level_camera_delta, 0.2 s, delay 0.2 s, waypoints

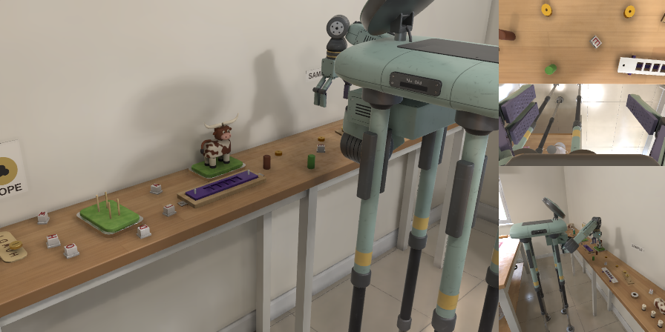R 278 482 1653, 0 100 0, 76 0 65, 120. Base. Camera 1554, 0 40 92, 100 0 0

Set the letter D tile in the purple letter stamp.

R480504483500500500460
